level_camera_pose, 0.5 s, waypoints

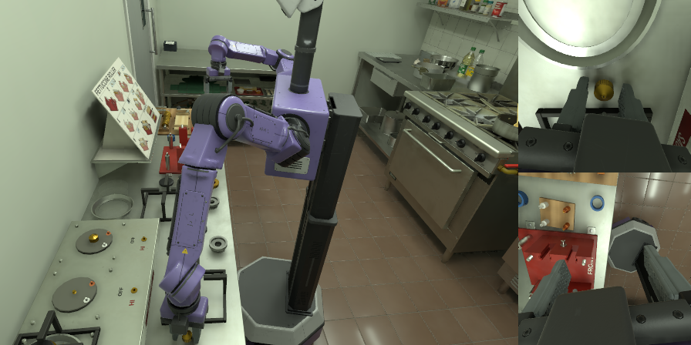R -142 523 1409, 0 100 0, 91 0 42, 94. L -106 753 422, 1 100 0, -99 0 10, 40. Base. Camera 771, 5 55 83, 100 -9 0
R464631602500600500591500542094 L474688356501600500401500510040 B500500500

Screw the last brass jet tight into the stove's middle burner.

L474689356500600500401500510000
